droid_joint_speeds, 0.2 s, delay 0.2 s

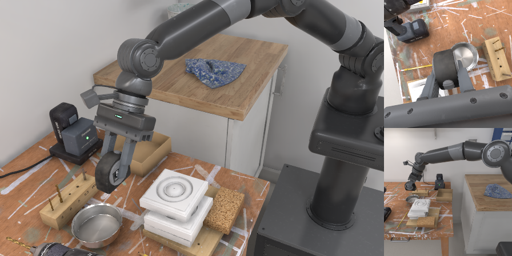R joints -49 54 21 52 -3 47 -29, 461 755 191, 4 52 -85, 100 -5 1, 32. Camera 97 1150 647, 36 -74 -57, -90 -43 0

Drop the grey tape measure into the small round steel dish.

[-0.06, 0.37, -0.05, -0.34, -0.03, 0.01, -0.01, 1.00]
